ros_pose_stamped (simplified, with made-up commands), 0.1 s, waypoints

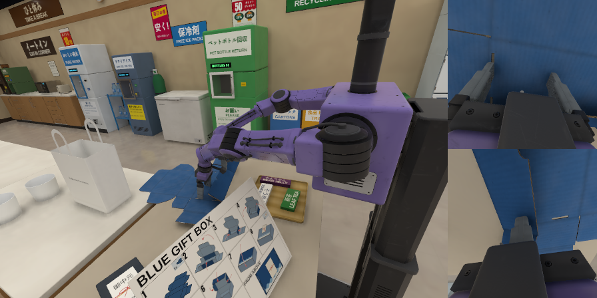R 619 -142 47, 1 0 -100, 96 27 1, 0. L 632 38 17, 15 4 -99, 26 -97 0, 94. Base. Camera 59 687 637, 50 -75 -43, -85 -52 -9
right_pose: {position: {x: 0.6186, y: -0.1422, z: 0.0471}, orientation: {x: 0.605, y: 0.796, z: 0.002, w: 0.003}}
right_gripper: {position: 0.0000}
left_pose: {position: {x: 0.6322, y: 0.0381, z: 0.0168}, orientation: {x: -0.989, y: -0.129, z: -0.078, w: 0.010}}
left_gripper: {position: 0.0937}
base: {forward: 0.0000, left: 0.0000, turn_left: 0.000}

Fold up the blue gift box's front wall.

right_pose: {position: {x: 0.6015, y: -0.1526, z: 0.0671}, orientation: {x: 0.605, y: 0.796, z: 0.001, w: 0.001}}
right_gripper: {position: 0.0003}
left_pose: {position: {x: 0.6316, y: 0.0381, z: 0.0047}, orientation: {x: -0.988, y: -0.130, z: -0.078, w: 0.011}}
left_gripper: {position: 0.0940}
base: {forward: 0.0002, left: 0.0000, turn_left: 0.000}
